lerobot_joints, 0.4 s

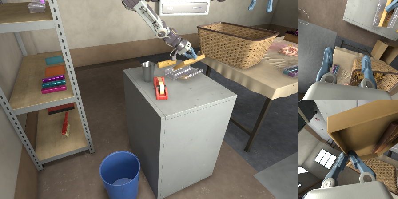R joints 95 23 36 126 -13 23 25, 261 15 843, 15 75 -65, -69 -39 -61, 1. L joints 155 38 42 109 73 -44 78, 355 254 1093, 4 -3 -100, -94 -35 -2, 72. Torso joints 475. Base. Camera 1170 -370 1204, -82 12 -56, 15 99 0
{"right_j1.pos": 94.9, "right_j2.pos": 23.1, "right_j3.pos": 35.8, "right_j4.pos": 126.2, "right_j5.pos": -12.8, "right_j6.pos": 23.5, "right_j7.pos": 25.2, "right_grip.pos": 2, "left_j1.pos": 155.3, "left_j2.pos": 38.2, "left_j3.pos": 42.5, "left_j4.pos": 109.2, "left_j5.pos": 72.6, "left_j6.pos": -43.5, "left_j7.pos": 78.3, "left_grip.pos": 100, "t1.pos": 475.4, "forward.pos": 0.0, "left.pos": 0.0, "turn_left.pos": 0.0}

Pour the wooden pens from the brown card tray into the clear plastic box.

{"right_j1.pos": 88.3, "right_j2.pos": 27.5, "right_j3.pos": 32.3, "right_j4.pos": 129.9, "right_j5.pos": -24.6, "right_j6.pos": 26.7, "right_j7.pos": 5.3, "right_grip.pos": 0, "left_j1.pos": 155.3, "left_j2.pos": 38.2, "left_j3.pos": 42.5, "left_j4.pos": 109.2, "left_j5.pos": 72.6, "left_j6.pos": -43.5, "left_j7.pos": 78.3, "left_grip.pos": 100, "t1.pos": 475.5, "forward.pos": 0.0, "left.pos": 0.0, "turn_left.pos": 0.0}
